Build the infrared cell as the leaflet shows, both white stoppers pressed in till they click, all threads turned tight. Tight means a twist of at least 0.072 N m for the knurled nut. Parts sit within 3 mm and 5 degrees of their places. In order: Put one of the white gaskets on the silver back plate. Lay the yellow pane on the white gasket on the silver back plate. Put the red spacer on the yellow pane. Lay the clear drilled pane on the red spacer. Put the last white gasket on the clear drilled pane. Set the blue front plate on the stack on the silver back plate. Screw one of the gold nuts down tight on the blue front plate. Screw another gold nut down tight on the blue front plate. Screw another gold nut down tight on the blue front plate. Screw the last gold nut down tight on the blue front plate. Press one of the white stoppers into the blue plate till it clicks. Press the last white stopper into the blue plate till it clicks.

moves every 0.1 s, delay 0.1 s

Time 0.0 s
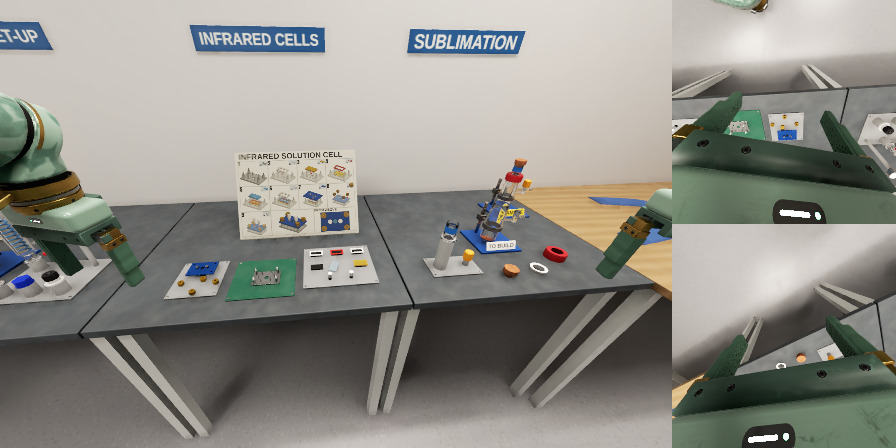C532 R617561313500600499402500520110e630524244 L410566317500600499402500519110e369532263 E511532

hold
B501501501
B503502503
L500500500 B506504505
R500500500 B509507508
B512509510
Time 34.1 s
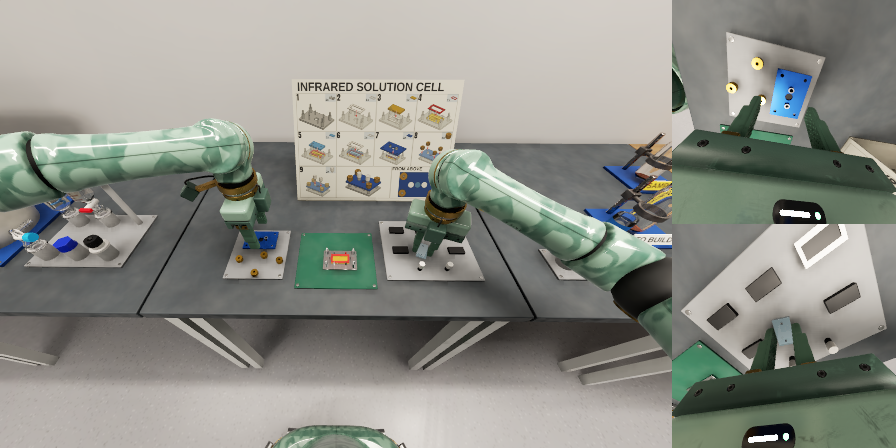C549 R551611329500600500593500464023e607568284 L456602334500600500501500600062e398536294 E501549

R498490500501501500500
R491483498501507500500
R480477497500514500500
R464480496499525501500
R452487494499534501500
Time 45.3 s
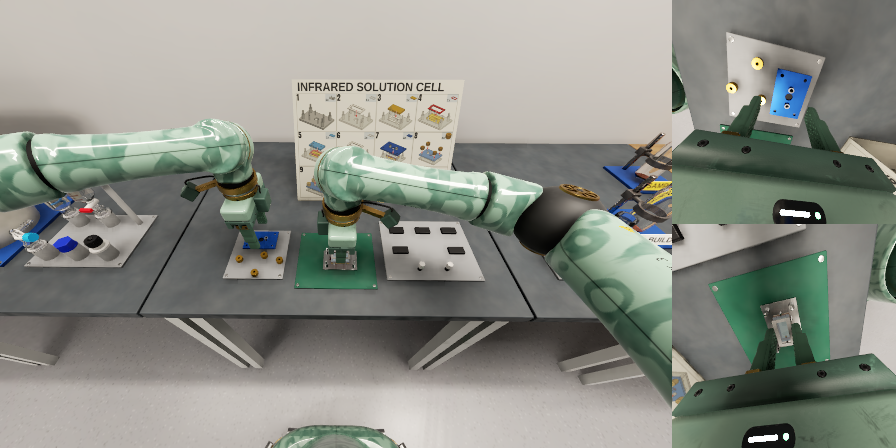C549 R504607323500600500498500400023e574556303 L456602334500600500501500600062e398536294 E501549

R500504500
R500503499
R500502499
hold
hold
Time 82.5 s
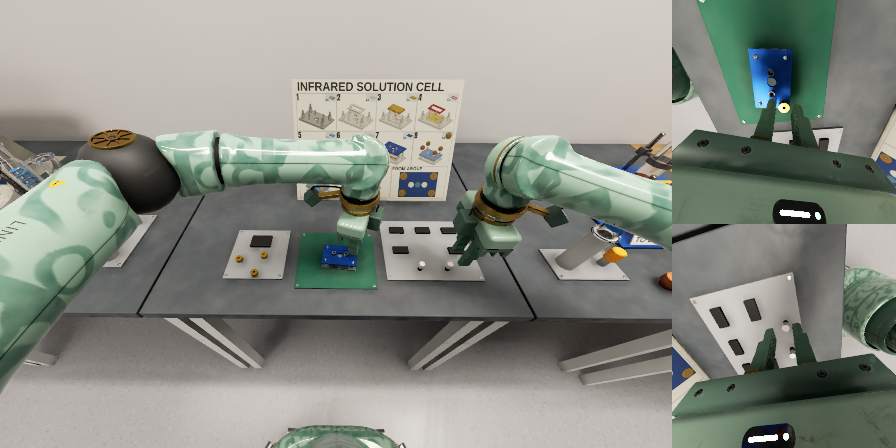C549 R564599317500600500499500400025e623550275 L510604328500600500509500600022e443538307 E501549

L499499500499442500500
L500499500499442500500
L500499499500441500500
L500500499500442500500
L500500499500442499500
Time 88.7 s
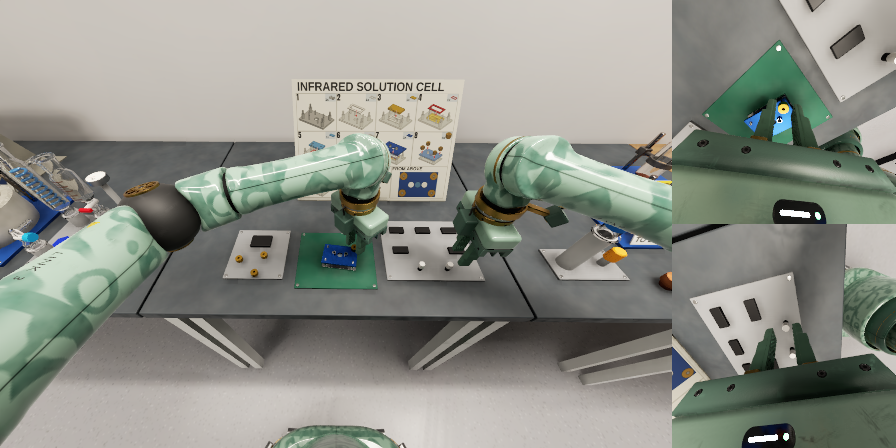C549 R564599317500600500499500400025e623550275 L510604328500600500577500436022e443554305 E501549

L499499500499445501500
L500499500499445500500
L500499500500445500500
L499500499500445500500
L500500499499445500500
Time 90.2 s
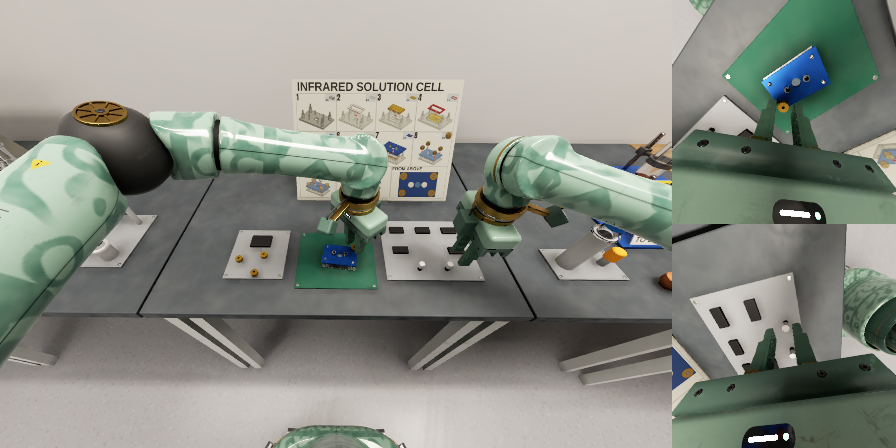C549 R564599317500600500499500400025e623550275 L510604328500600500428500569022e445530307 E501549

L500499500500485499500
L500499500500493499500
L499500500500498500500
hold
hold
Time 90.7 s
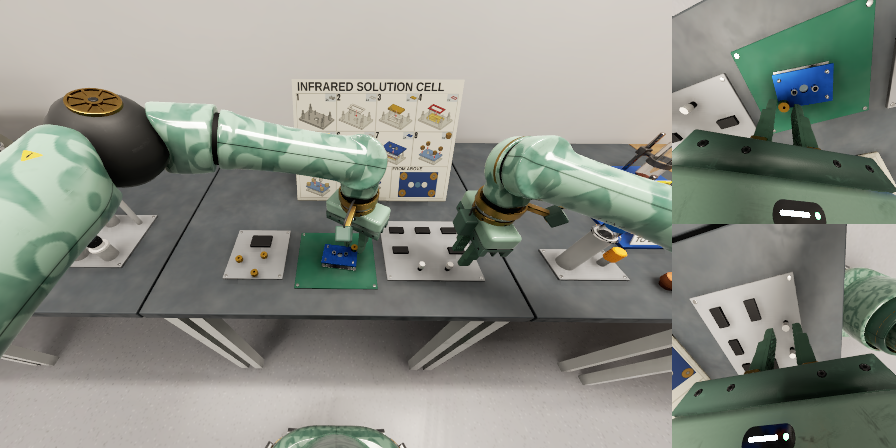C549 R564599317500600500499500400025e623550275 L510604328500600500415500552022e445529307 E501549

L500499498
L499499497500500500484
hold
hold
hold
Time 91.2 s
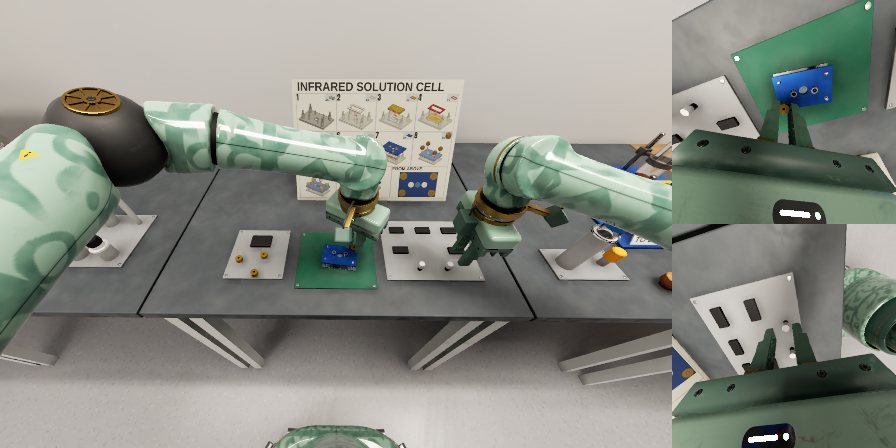C549 R564599317500600500499500400025e623550275 L510604327500600500415500552013e444529307 E501549

L500500500500504500500
L500501500500520500500
L499501500501537500500e498509501
L499501500501547500500
L500501500500552500500
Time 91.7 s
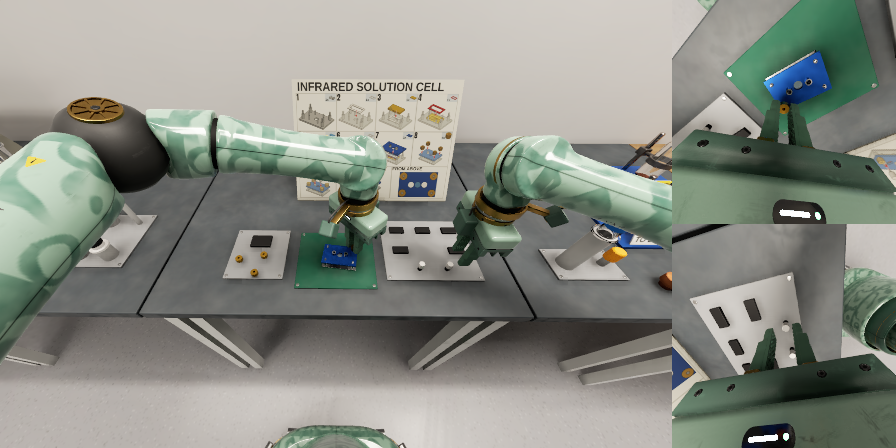C549 R564599317500600500499500400025e623550275 L509605328500600500449500586013e443533307 E501549

L500501500500554500500
L500501500501553500500
L500502499501554500500
L500502499501554500500
L500503499500554500500
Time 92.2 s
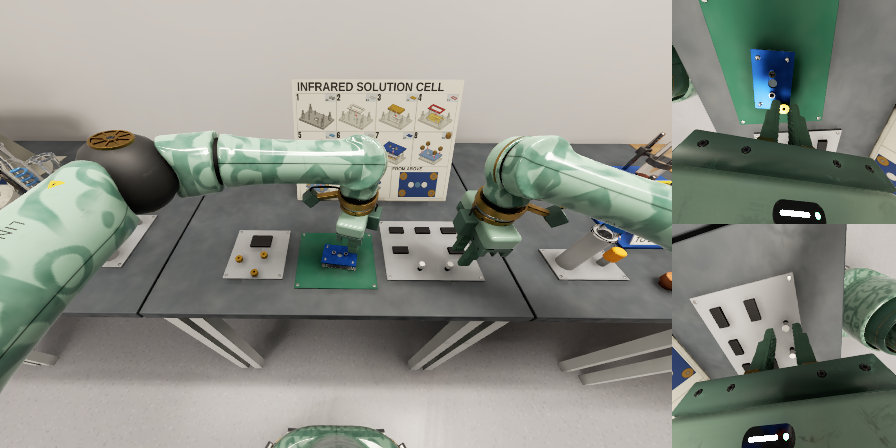C549 R564599317500600500499500400025e623550275 L510605328500600500548500588013e442542307 E501549

L500504499500552500500
L500504499500544500500
L500505499500535500500
L500505499500526500500
L500505499500519500500
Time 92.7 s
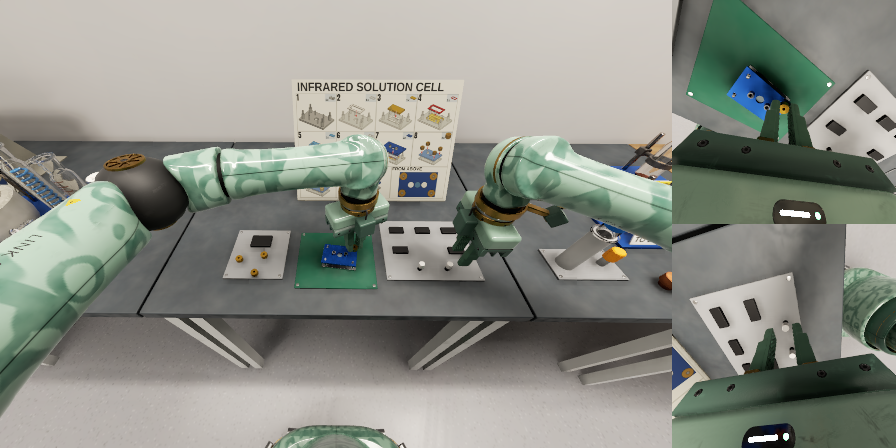C548 R564599317500600500499500400025e623550275 L510605328500600500595500531013e442548306 E501549

L500505499500516500500
L500505499500516500500
L500505499500516500500
L500505499500516500500
L500505499500515500500
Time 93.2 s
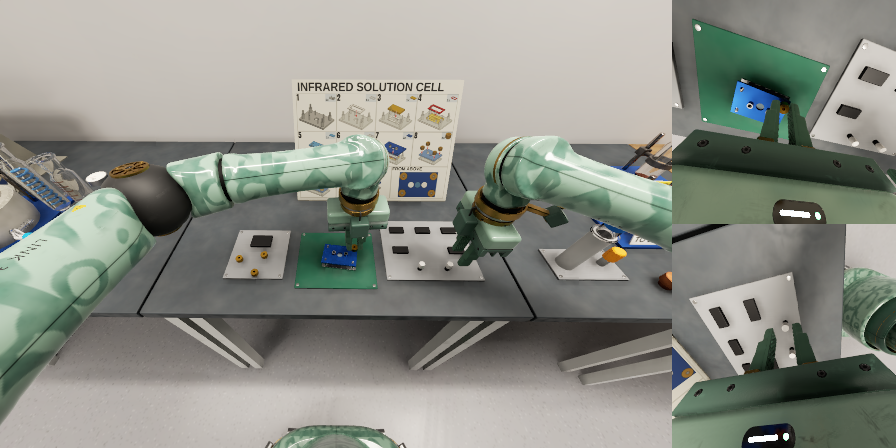C548 R564599317500600500499500400025e623550275 L510605329500600500600500500013e442550306 E501549

L500505499500515500500
L500505499500515500500
L500505499500516500500
L500505499500516500500
L500505499500515500500
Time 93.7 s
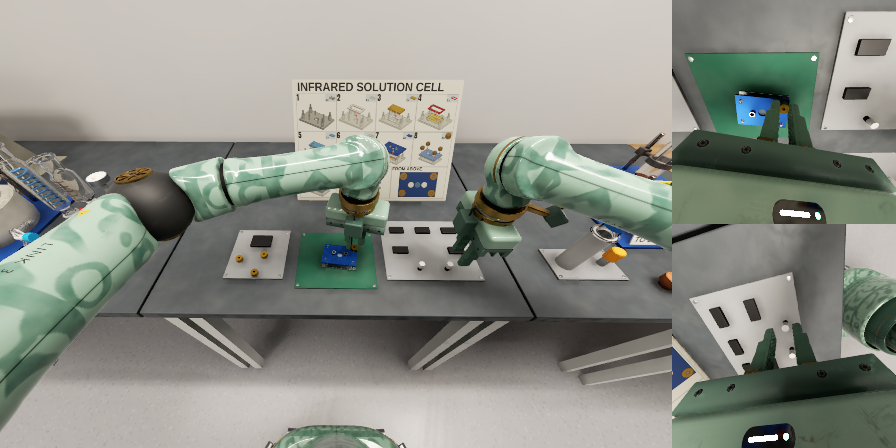C548 R564599317500600500499500400025e623550275 L510605328500600500596500471013e443552306 E501549

L500505499500515500500
L500505499500516500500
L500505499500516500500
L500505499500515500500
L500505499499512500500
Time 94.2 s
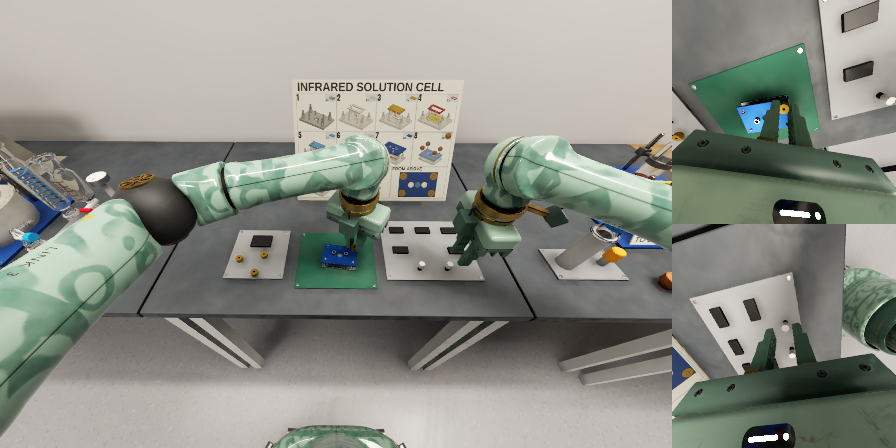C548 R564599317500600500499500400025e623550275 L510605328500600501583501445013e443554305 E501549

L500505499499508500500
L500500500500498500500
hold
hold
hold
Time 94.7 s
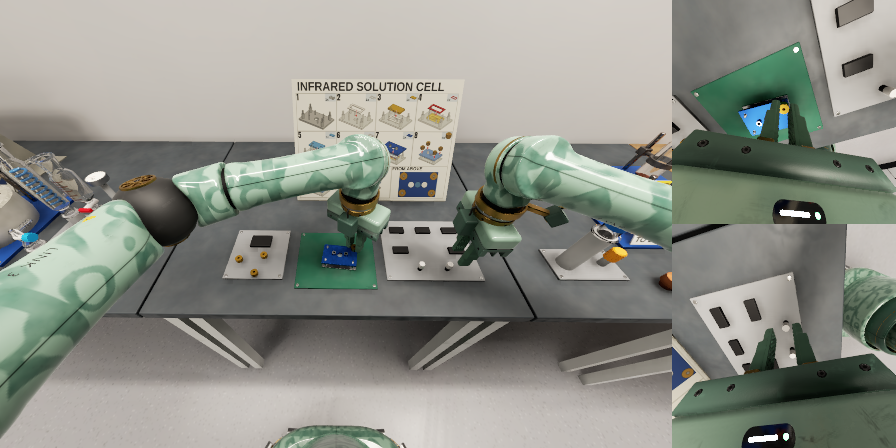C549 R564599317500600500499500400025e623550275 L510605328500600500582500443013e443554305 E501549

hold
L500500499500500500510
L500500499500500500509
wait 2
L500498500
L500495500
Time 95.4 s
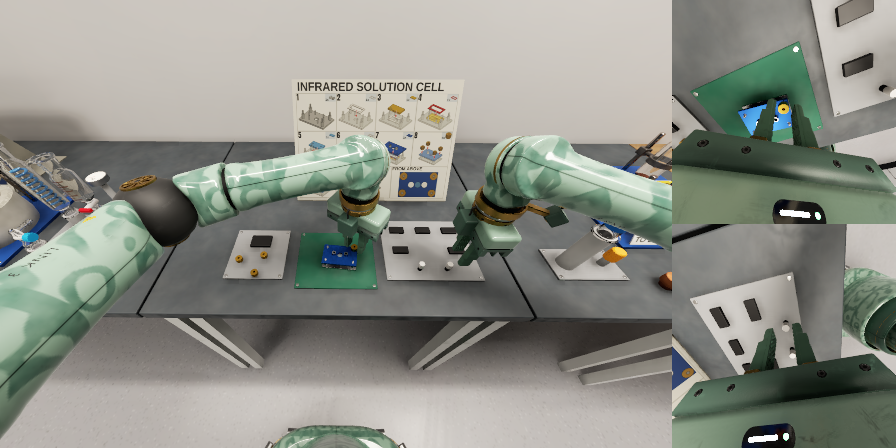C549 R564599317500600500499500400025e623550275 L510605328500600500582500443023e443554305 E501549

L497492499500496500500
L486491499500483500500
L474492498500470500503
L465495498500458499500
L459498498499450499500
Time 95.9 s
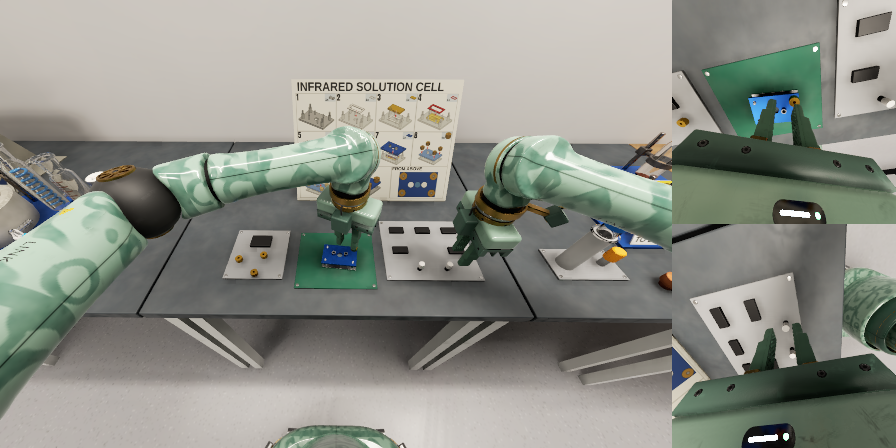C549 R564599317500600500499500400025e623550275 L502601328500600501596500473025e432548306 E501549

L457499498499448500500
L456500497499447501500
L457501497499447500500
L457502498499447500500
L456503498499447500500
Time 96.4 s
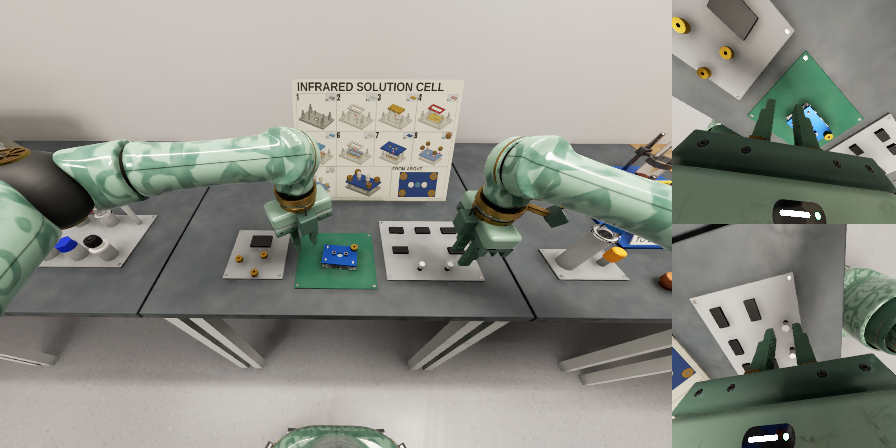C549 R564599317500600500499500400025e623550275 L479601326500600501574499567025e410541300 E501549

L459503498499450500500
L466504498499459500500
L475506498499469500500
L484507499499481500500
L491506500500490500500
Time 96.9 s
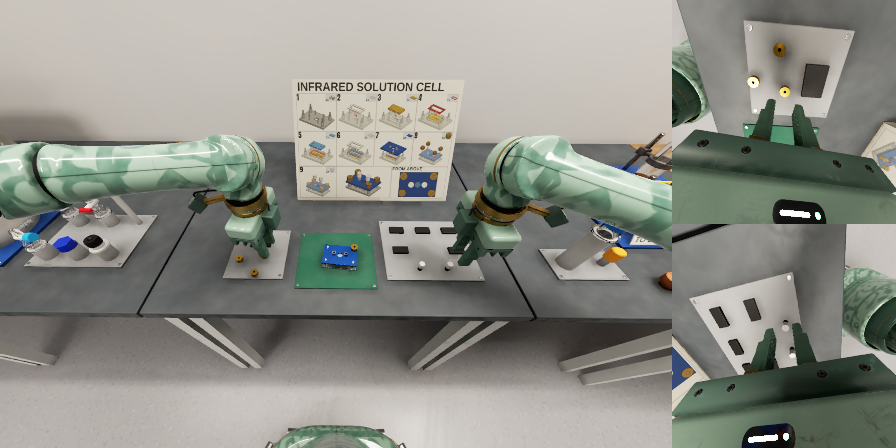C549 R564599317500600500499500400025e624550275 L461604325500600501510499599025e398538294 E501549

L496505500500496501500
L499503499
L500501499500500500500
hold
hold
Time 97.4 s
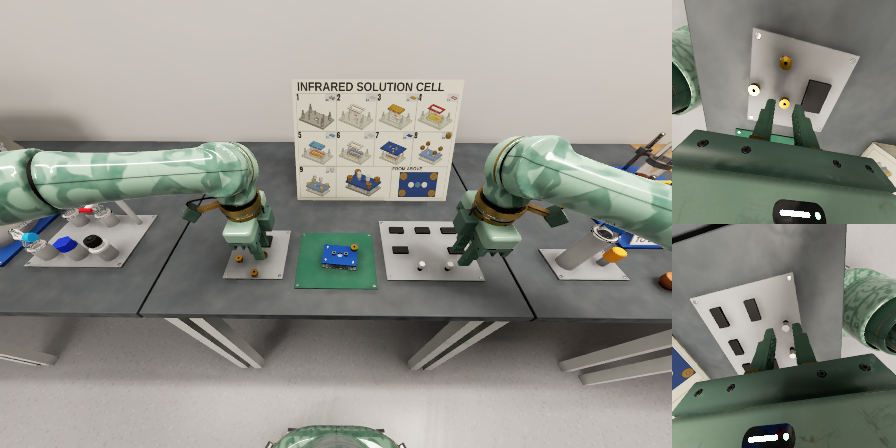C549 R564599317500600500499500400025e623550275 L459606325500600500500500600025e396539293 E501549

hold
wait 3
L500503500
L501506501
L501508500
L500507499
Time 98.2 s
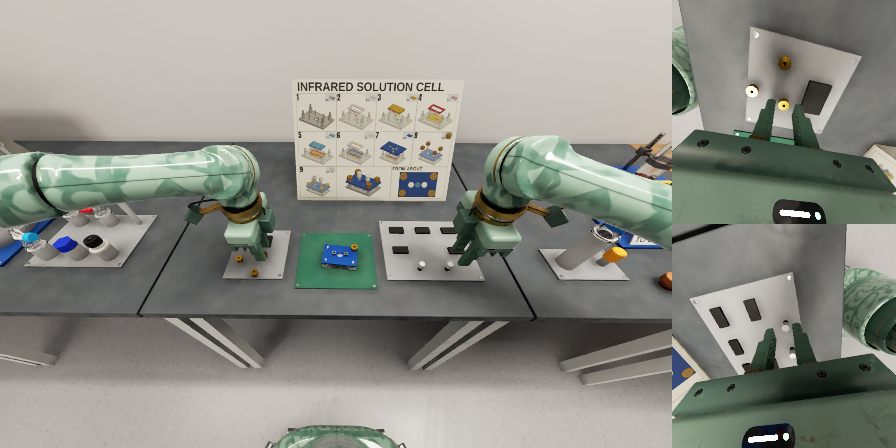C549 R564599317500600500499500400025e623550275 L459608325500600500501500600025e397540293 E501549

L500505499
hold
L500501500
L500500500500500500485
hold
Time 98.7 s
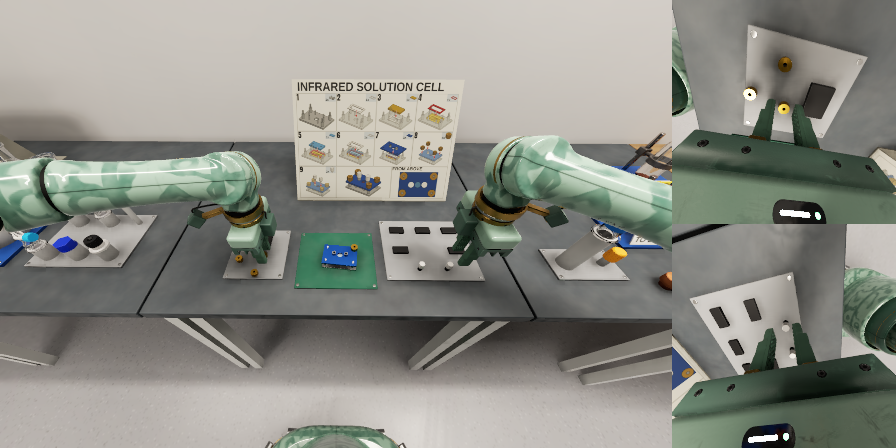C549 R564599317500600500499500400025e623550275 L459610325500600500501500600021e397541293 E501549

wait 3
L500499499500500500495
hold
hold
L500495500
L500490500500498500500
L505482499500488500500
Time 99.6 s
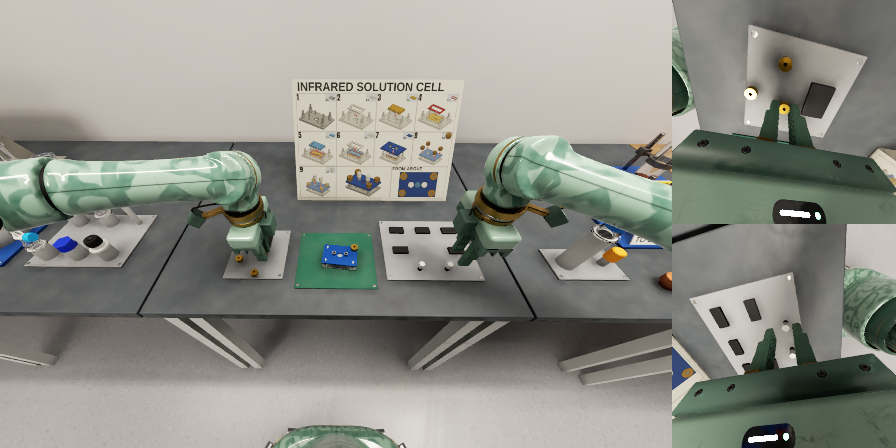C549 R564599317500600500499500400025e623550275 L459608325500600500500500600014e397540293 E501549

L512477498500476500500
L519481497500463500500
L523488496499453500500
L525493496499448499500
L525495497500447499500
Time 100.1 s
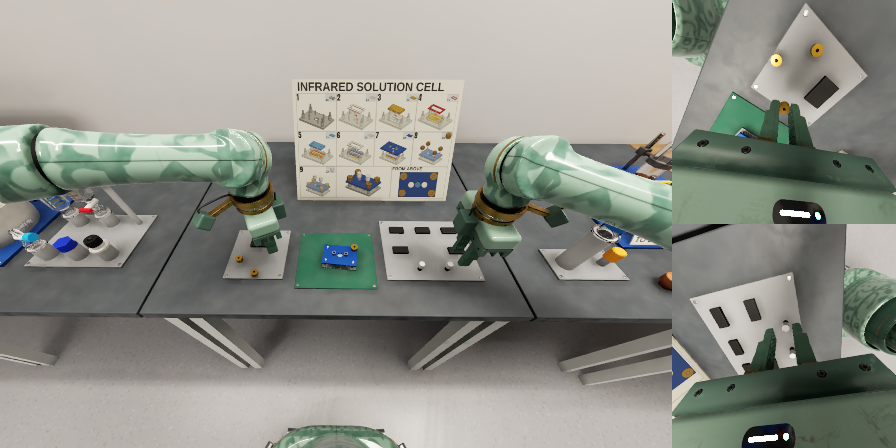C549 R564599317500600500499500400025e623550275 L468600324500600500440499580014e405530298 E501549

L525496497500448499500
L526497496499448499500
L526498496499447499500
L525499496500447500500
L525500496500447499500
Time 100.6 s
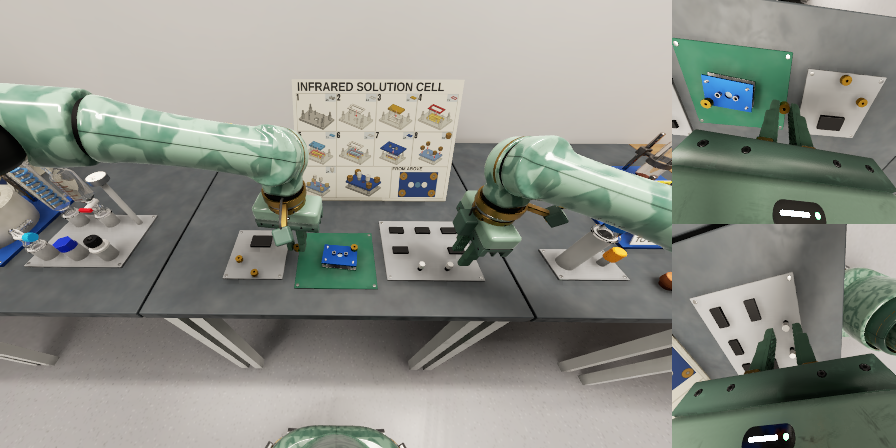C549 R564599317500600500499500400025e623550275 L481599323500600500400500502014e416522302 E501549

L525501497500449499500
L520501498500457499500
L515502497500468499500
L510504498500479500500
L506505499500487500500
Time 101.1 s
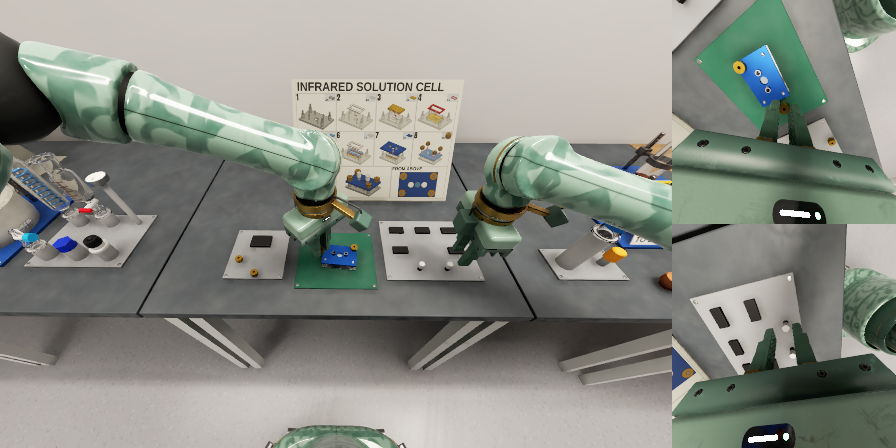C549 R564599317500600500499500400025e623550275 L493600321500600500436500423014e432514303 E501549

L502504499
L500502499
L500500499500500500500
L500500500
hold
